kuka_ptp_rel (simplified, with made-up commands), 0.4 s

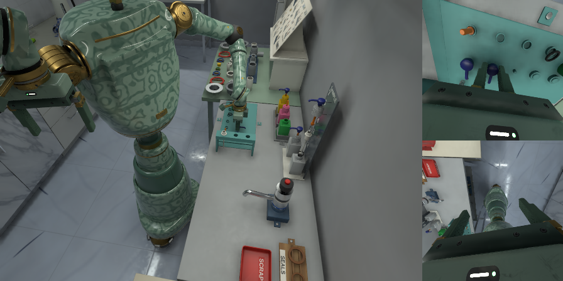R joints 158 78 -118 124 -118 147 -144, 279 -361 522, 0 0 -100, -72 -69 -1, 110. L joints 37 65 -82 105 70 -67 -81, 298 348 21, 1 1 -100, -49 87 0, 23. Torso joints 457. Base. Camera 782 -453 880, -44 53 -72, 78 63 -1

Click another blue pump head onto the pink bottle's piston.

L: PTP_REL {A1 1.25, A2 2.54, A3 1.67, A4 3.52, A5 3.22, A6 -3.41, A7 10.45}
L: GRIP(11.7)
